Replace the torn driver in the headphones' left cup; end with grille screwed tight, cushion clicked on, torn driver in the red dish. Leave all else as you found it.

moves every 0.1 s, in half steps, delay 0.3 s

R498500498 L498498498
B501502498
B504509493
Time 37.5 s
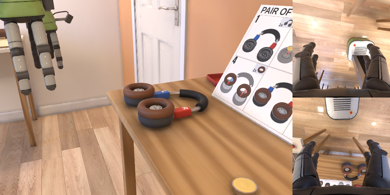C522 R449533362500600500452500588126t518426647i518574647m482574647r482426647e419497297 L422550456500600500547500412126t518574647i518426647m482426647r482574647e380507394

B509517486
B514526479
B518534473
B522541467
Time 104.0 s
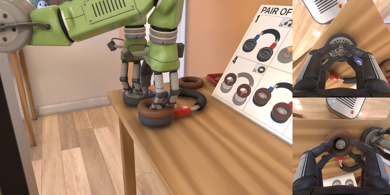C522 R505562402491597523464476590039t519473646i518528647m482528647r482472647e435514380 L492568435501600499555500584009t520511645i518487646m482492646r482508646e426513475

Rt500493502 L498506504502612500500
L498506504502612500500
L500506504502612500500
L500506504502612500500
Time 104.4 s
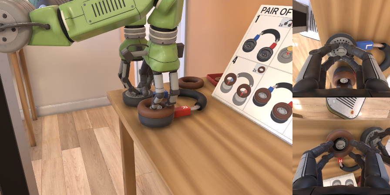C522 R505562402491597523464475590039t518473646i518528647m482528647r482472647e435514380 L491568434500600499600500507009t520511645i518487646m482492646r482509646e426517474

Rr500496500 L500506504502612500500
L500506504502586500500t499496499i500506498m500506498r500493498
L500506502502542500500t500499500i500501500m500500501r500499500
Lt500501500i500499500m500499500r500501500
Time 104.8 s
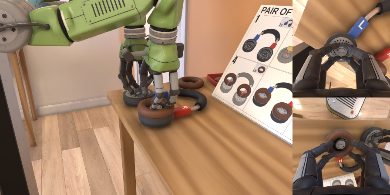C522 R505562402491597523464476590039t518473646i518528647m482528647r482472647e435514380 L491568435500600499580499440009t520511646i518487646m482492646r482509646e427519474

L500506502t500501500i500499500m500498500r500502500
Lt500502500i500498500m500497500r500502500
Rr500498501 Lt500503500i500497500m500497500r500503500
Lt499509500i500492500m500488500r500511500
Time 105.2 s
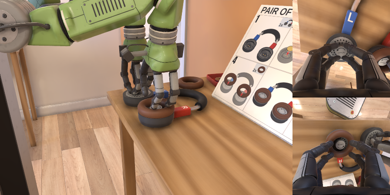C522 R505562402491597523464476590039t518473646i518528647m482528647r482471646e435514380 L491568435500600500559500419012t520513646i518485646m482491646r482510646e427521474

Lt499511501i500490501m500486501r500513501
Rt500492502 Lt499511501i500489501m500485501r500514501
Lt499508502i500491502m500488502r500511502
Rr500499501 L500498502t499510501i500488501m500487501r500513501
L500484502t499509501i500489501m500488501r500511501
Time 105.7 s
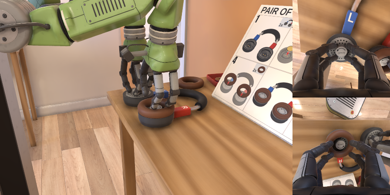C522 R505562402491597523464476590039t518473646i518528647m482528647r482471646e435514380 L491568435500600500559500419028t519522646i518478646m482480645r482520645e427521474

Rt501492502 L500480500500478500500t500496500i500503500m500502500r500498500
L500488500500436500500t500495500i500506500m500504500r500496500
L500496500500406500500t501494500i500510500m500510500
L500498500498396500500t500495500i500505500m500505500r500496500
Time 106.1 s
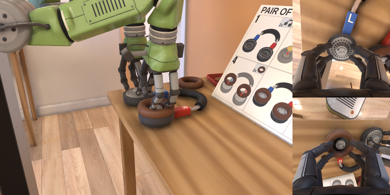C522 R505562402491597523464476590039t518473646i518528647m482528647r482471647e435514380 L491566435500600500561500421048t518531647i518468647m482468646r482531646e427520474

L500500500498394500500t500496500i500504500m500505500r500496500
L500500500500394500500r500496500
Rt500492501r500499501 L500500498500394500500t500497499i500505499m500504499r500497499
L498500500500394500500t501500500i500501500m500501500r500498500
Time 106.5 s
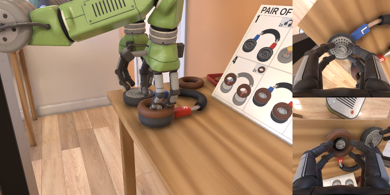C522 R505562402491597523464476590039t519473646i518528647m482528647r482472647e435514380 L491565435500600499597500477030t518522647i518477647m482477646r482525646e427517474

L498500500500394500500
L500500500500394500500t500501500
L500500500500396500500
Rt499492502 L500500500500396498500
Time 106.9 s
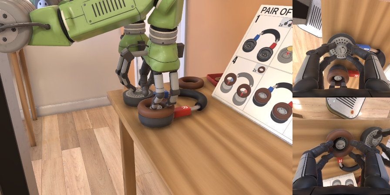C522 R505562402491597523464475590039t519473646i518528647m482528647r482472647e435514380 L491565435500600500585500553025t519520647i518480646m482480646r482522646e426513474

L500500498500394498500
L500500498500394500500
L500500500498394500500
L500500500498394498500
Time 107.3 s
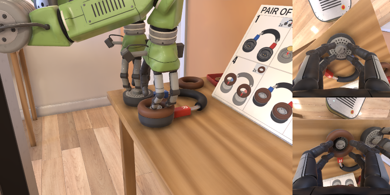C522 R505562402492597523464475590039t519473646i518528647m482528647r482472647e435514380 L491565435500600500522500598026t518521646i518479647m482479646r482521646e426509475

L500500500500396500500
L500500500500396500500
Rt500493502 L500500500500394500500
L500500500498394498500
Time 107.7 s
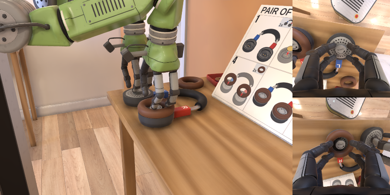C522 R505562402491597523464476590040t518473646i518528647m482528647r482472647e435514380 L491565435500600500446500584026t518521646i518479647m482479646r482521646e425505475

L500500500498394498500
L500500500500394500500
L500500500500394500500
L500498498500396500500
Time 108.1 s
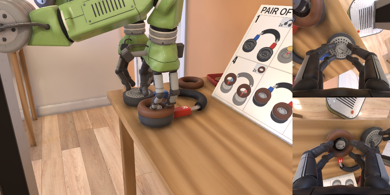C522 R505562402491597523464476590039t518473646i518528647m482528647r482472647e435514380 L491565435500600500401500511026t518521646i518479647m482479646r482521646e425500475

L500500500500396500500
L500500500500394498500
Rr500498501 L500500500500418498500
L500500500500460500500
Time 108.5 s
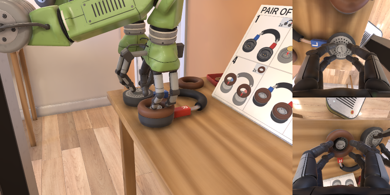C522 R505562402491597523464476590039t518473646i518528647m482528647r482472647e435514380 L491565435500600500416500446026t518521646i518479647m482479646r482521646e426500475

hold
Le498546502
Rr500497501
Le498542502
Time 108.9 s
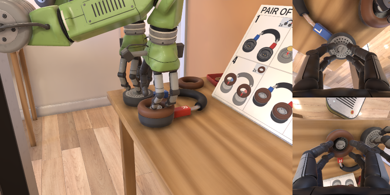C522 R505562402491597523464476590039t518473646i518528647m482528647r482472647e435514380 L491565435500600500450500413026t518521646i518479647m482479646r482521646e425500475

L500500500500500500500
hold
Rr500497500
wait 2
L502508498
L502514498
Re496504500 L500516500e500518500
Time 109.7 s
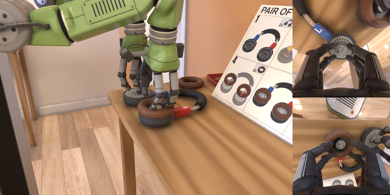C522 R505562402491597523464476590039t518473646i518528647m482528647r482472646e435514380 L491565435500600500450500413026t518521646i518479647m482479646r482521646e426502475

Re496502500 L500514500e498522502
L500508500
hold
Rr500498501 L500506500
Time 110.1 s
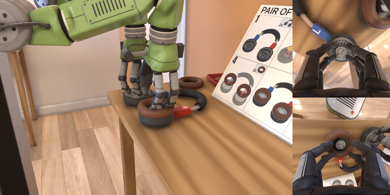C522 R505562402491597523464476590039t518473646i518528647m482528647r482472646e435513380 L492568435500600500450500413026t518521646i518479646m482479646r482521646e426505475

Lt500498500i500502500m500502500r500498500
Lt500496500i500505500m500504500r500496500
hold
Rr500498501 Lt500495500i500505500m500504500r500496500
Lt500495500i500505500m500504500r500496500
Lt500495500i500505500m500504500r500496500
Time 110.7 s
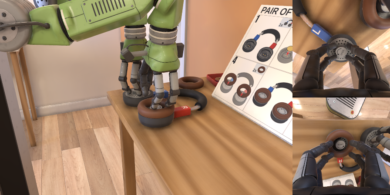C522 R505562402491597523464476590039t518473646i518528647m482528647r482472646e435513380 L492568435500600500450500413022t518519646i518481647m482482646r482519646e426505474

Lt500495500i500505500m500504500r500496500
Rt501493502 Lt500495500i500505500m500505500r500496500
Lt500495500i500505500m500500499r500501500
Lt500494500i500506500m500499500r500501500
